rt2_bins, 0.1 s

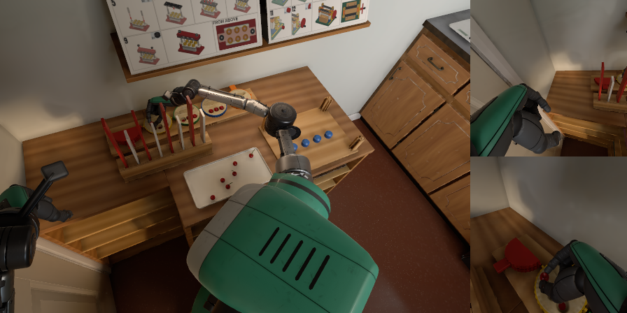R 679 -305 72, 6 56 -83, 99 -11 0, 5, tips 15 33 124, 16 61 125, 7 45 64, -10 42 57, -22 41 52. L 499 126 402, 0 -29 -96, -100 0 0, 23, tips 14 -20 124, 15 -73 125, 6 -43 74, -10 -40 66, -22 -39 59. Base. Camera 151 129 923, 18 -48 -86, -87 -49 9

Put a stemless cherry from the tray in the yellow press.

0 128 128 124 128 128 128 255 127 126 129 128 130 129 128 128 128 128 128 128 128 128 128 128 128 128 128 128 128 194 128 128 128 128 128 128 128 128 128 128 128 128 128 128 128 128 128 128
